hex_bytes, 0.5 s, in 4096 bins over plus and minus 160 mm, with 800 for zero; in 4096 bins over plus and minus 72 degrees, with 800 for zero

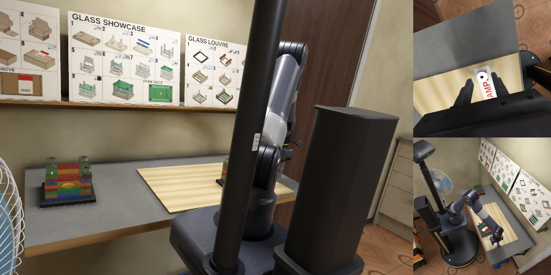R 348 408 1115, 0 100 1, 52 1 -86, 43. Base. Camera 463, 3 26 97, 99 -14 0

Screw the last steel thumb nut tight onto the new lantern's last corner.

7D37F888E8008008009C0800800800
